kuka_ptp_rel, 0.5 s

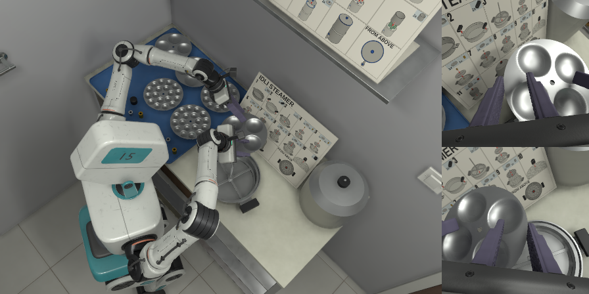R joints 147 2 -120 96 -72 56 109, 511 47 1088, 63 9 -77, -28 -90 -33, 39. L joints 132 54 -113 101 -67 59 34, 553 188 1087, 48 -41 -78, -25 -91 32, 39. Torso joints 290. Base. Camera 104 -530 2394, 22 41 -88, 93 -36 6

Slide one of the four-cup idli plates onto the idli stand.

R: GRIP(37.9)
L: GRIP(37.7)
SET_base({forward 0.0, left 0.0, turn_left -3.52})
